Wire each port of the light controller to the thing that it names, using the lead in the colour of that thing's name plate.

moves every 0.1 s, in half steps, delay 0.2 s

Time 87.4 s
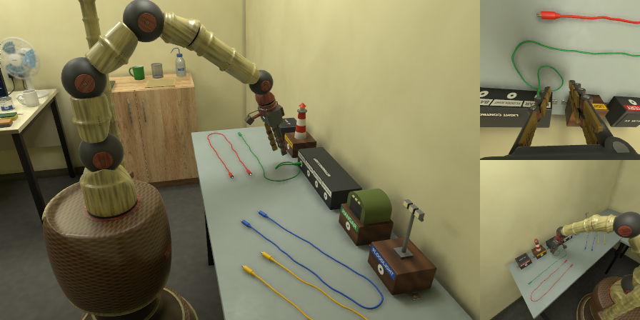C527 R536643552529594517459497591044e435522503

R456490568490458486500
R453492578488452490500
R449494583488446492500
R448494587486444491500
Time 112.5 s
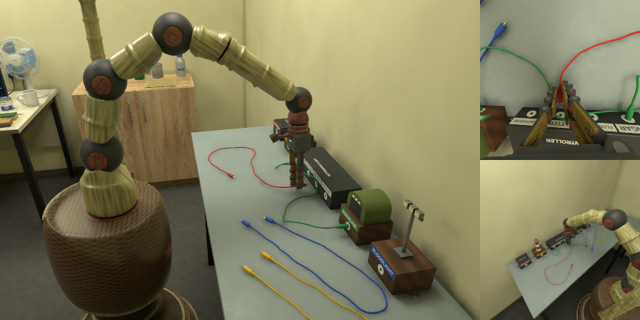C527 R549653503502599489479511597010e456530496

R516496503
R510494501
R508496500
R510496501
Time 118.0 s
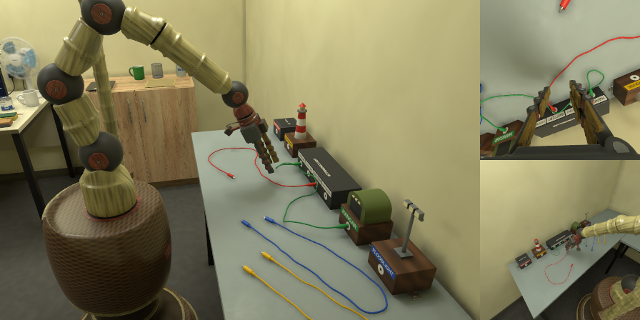C527 R523641517540591509520482596045e412515490

R420500534518534516500
R432502529512530522500
R441504528503528530500
R445504529497526539500
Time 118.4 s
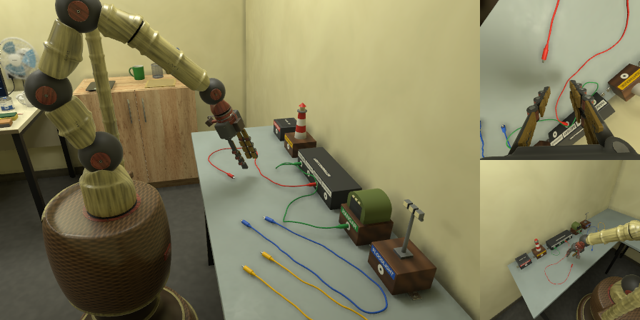C527 R506641524537592512545471585045e400514488

R449510528492524541500
R455516524491520537500
R466526515492514527500
R478534504495508517500
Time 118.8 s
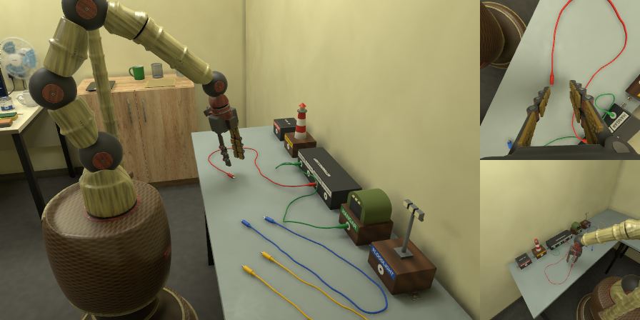C527 R493642531517598506567484572045e405513491

R489530496
R497520495
R500510494500500500500
R501504496
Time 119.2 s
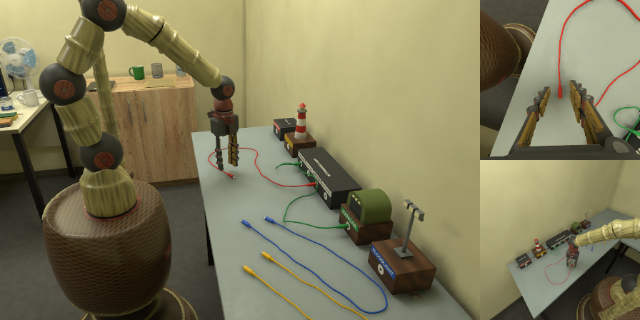C527 R487649534500600500575500566045e413514495

R501500498
hold
hold
hold
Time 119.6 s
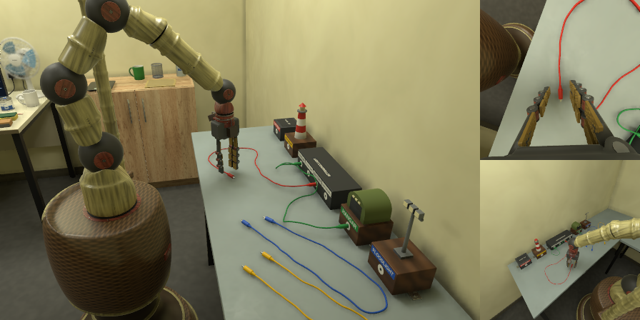C527 R487652533500600500575500566045e415515496

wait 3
R501506496500500500482
R502514494
R502520494
R502520494
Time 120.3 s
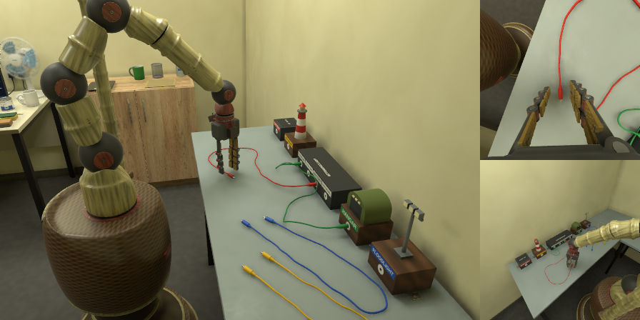C527 R487653533500600500575501566045e415515496

R499518496
R499510498
R498502499
hold
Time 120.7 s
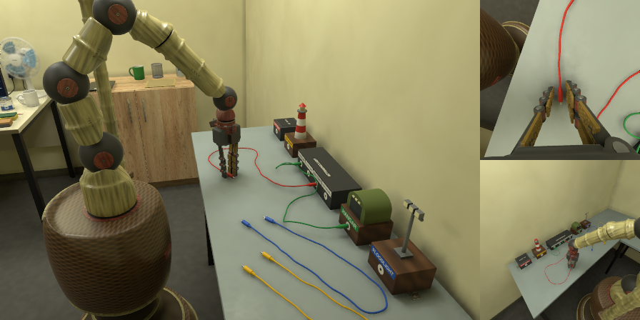C527 R488657532500600500575501566027e418516498

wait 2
R498500499
R498500499501500498490
R499498498501500498490
R499498498500500500490
hold
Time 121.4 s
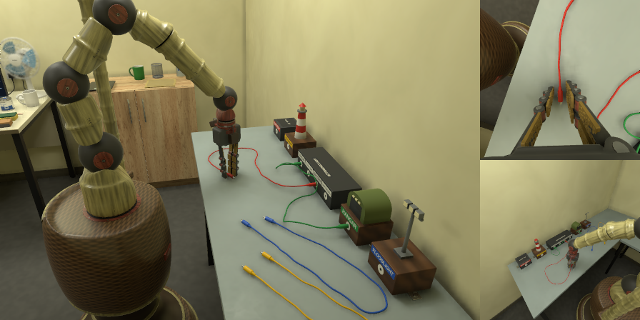C527 R488657532500600499575501566027e419516498

R498498499501500498475
hold
hold
hold
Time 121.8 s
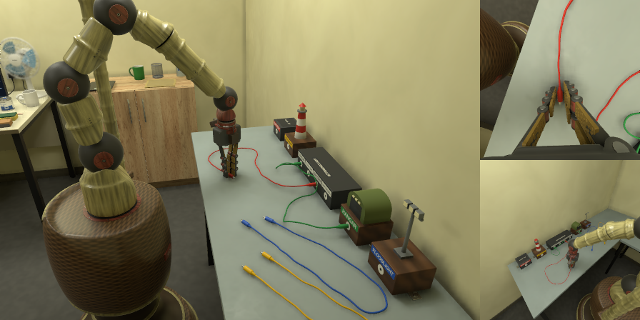C527 R488658532500600499575501566017e418516498

hold
hold
hold
R499498498
